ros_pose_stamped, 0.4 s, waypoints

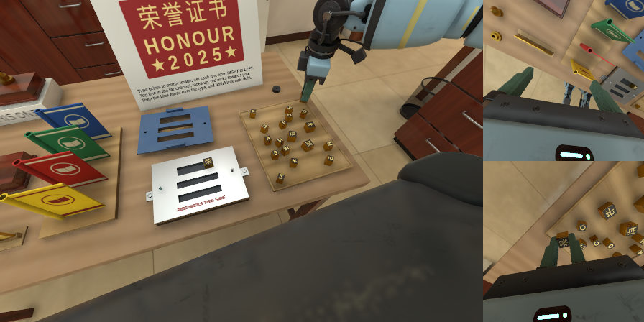R 568 -362 59, 1 0 -100, -84 54 -1, 22. L 450 350 233, 0 0 -100, 20 -98 0, 110. Base. Head -20 58. Camera 201 -24 422, 50 -18 -85, -35 -94 0
right_pose: {position: {x: 0.5678, y: -0.3622, z: 0.0587}, orientation: {x: -0.481, y: 0.876, z: -0.003, w: 0.003}}
right_gripper: {position: 0.0215}
left_pose: {position: {x: 0.4499, y: 0.3499, z: 0.2332}, orientation: {x: -0.995, y: -0.101, z: -0.001, w: 0.002}}
left_gripper: {position: 0.1100}
base: {forward: 0.0000, left: 0.0000, turn_left: 0.000}
head: {pan: -0.353, tilt: 1.015}

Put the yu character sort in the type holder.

right_pose: {position: {x: 0.5521, y: -0.3100, z: 0.0723}, orientation: {x: -0.693, y: 0.721, z: -0.005, w: 0.001}}
right_gripper: {position: 0.0167}
left_pose: {position: {x: 0.4499, y: 0.3499, z: 0.2331}, orientation: {x: -0.995, y: -0.101, z: -0.001, w: 0.002}}
head: {pan: -0.352, tilt: 1.014}
